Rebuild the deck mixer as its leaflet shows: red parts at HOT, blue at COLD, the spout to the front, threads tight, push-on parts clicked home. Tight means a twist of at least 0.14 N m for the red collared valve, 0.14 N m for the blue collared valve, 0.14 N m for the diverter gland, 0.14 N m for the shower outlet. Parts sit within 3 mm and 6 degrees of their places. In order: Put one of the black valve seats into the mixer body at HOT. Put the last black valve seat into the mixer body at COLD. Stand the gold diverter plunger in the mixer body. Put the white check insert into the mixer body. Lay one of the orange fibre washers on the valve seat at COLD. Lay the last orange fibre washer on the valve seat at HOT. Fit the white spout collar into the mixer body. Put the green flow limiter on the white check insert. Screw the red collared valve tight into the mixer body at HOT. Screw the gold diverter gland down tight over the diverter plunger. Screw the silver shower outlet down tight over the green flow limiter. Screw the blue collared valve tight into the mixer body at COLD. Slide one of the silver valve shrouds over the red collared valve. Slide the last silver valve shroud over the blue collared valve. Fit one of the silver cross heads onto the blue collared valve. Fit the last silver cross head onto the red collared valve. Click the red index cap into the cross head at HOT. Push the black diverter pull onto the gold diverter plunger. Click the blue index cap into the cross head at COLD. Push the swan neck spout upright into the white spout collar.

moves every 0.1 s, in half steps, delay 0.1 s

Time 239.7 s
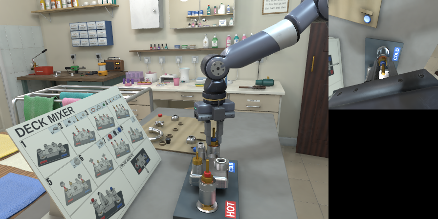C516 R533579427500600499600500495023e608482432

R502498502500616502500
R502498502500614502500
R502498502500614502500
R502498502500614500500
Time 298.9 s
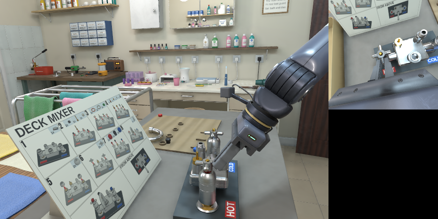C516 R526571378446583514526501597010e620478406

hold
hold
R502498502500500500510
R502498502500500500508
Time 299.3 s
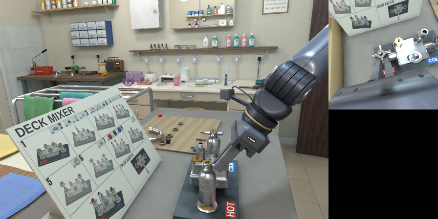C516 R526572378446583514526501597011e619478406

hold
hold
hold
hold
R502478502500500500515
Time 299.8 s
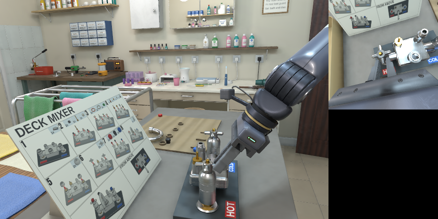C516 R526572378446583514526501597018e620478406

R501460496499496494500
R491460467498482480500
R480472437494470464500
R477484423495468460500
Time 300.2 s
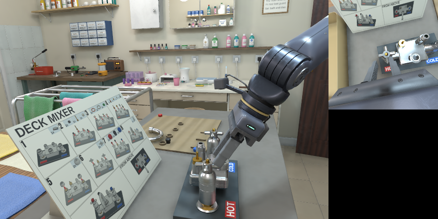C516 R523565371457590507514500599033e617480405

R480490427496468462500
R483494432498470464500
R484496446498476472500
R489498459500484482500
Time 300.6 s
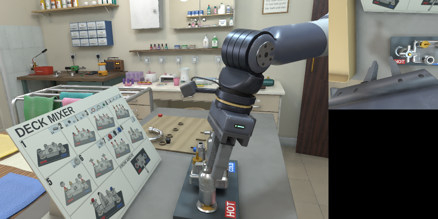C516 R519563355483599498491501600033e604498398

R496496480500492492500
R501498494
hold
hold
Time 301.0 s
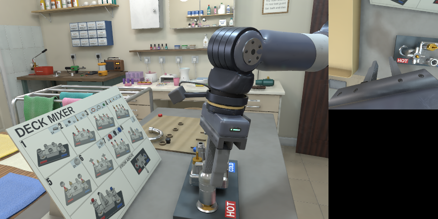C516 R518563353486599498488501599033e601505396

hold
B500497500
B499491500
B498483500
B498476499
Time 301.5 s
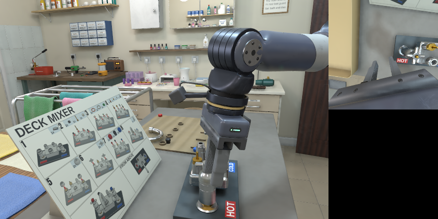C516 R519563355486599498489501599033e602505400

B497469499
B497464499
B496457499
B495452499
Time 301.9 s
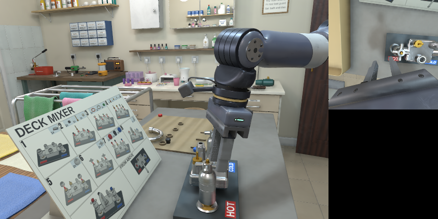C516 R525563369485599498489501599033e609505414

B495446499
B495441499
B494438499
B494435499
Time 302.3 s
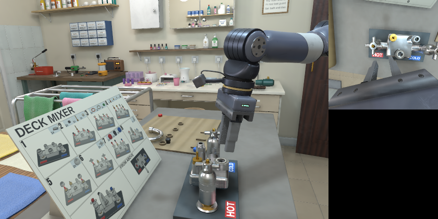C516 R536563395485599498489501599033e619505438

B494433499
B494431499
B493429499
B493428499
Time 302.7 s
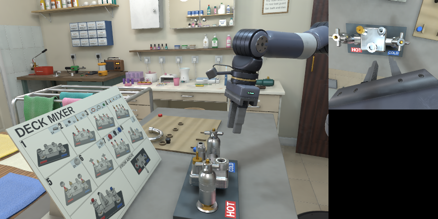C516 R547563419485599498489501599033e632505465

B493430498
B493429498
B494431499
B494433499
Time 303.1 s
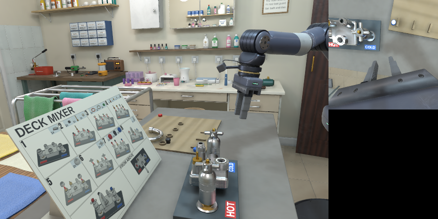C516 R561563448485599498490501599033e645505494

B494438499
B494441499
B495445499
B496450499
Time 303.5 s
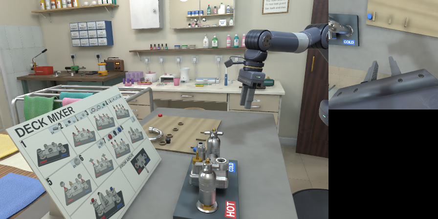C516 R572563473485599498490501600033e656505517

B496456499
R502498500 B496462499
B497468500
B498475500
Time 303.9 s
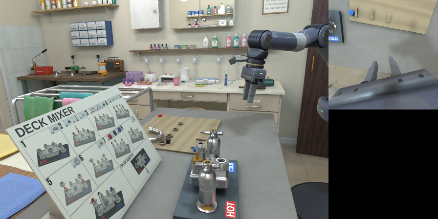C516 R580563490485599498491501600033e664505533

B498482500
B499489500
hold
B505498500
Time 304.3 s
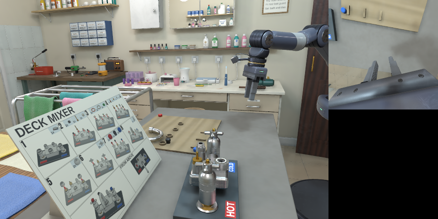C516 R583563497485599498490501600033e666505538

B513497500
B521494500
B529492500
B537489500
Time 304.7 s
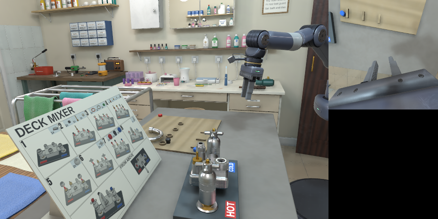C516 R577563500485599498491501600033e659505543

B544487500
B550486501
B555484501
B559483501
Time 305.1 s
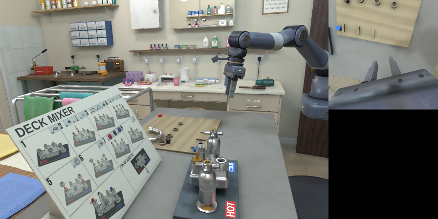C516 R561563513485599498490501600033e641505556

B563482500
B566481500
B566481501
B567481501
